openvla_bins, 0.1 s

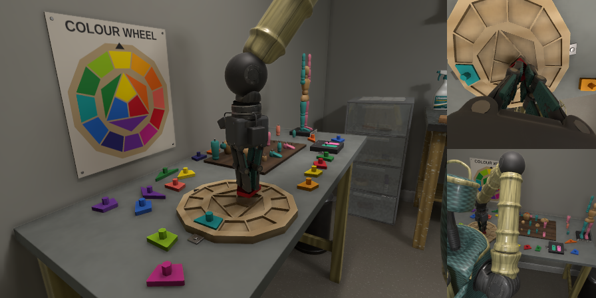R 55 71 596, 4 96 28, 90 -15 40, 8. Base. Camera 297, -4 -96 -27

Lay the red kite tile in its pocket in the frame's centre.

128 129 128 128 128 128 0 128 128 128
